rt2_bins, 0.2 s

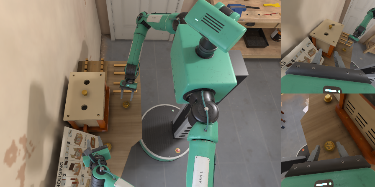R 397 -48 90, 16 61 -78, 97 -26 0, 57. L 545 305 367, 27 -80 -53, -95 -32 0, 40. Base. Camera 372 506 1283, -6 -44 -90, -100 3 5

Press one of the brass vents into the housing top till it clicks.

0 128 128 128 128 128 128 122 128 128 128 128 128 128 161 128 128 128
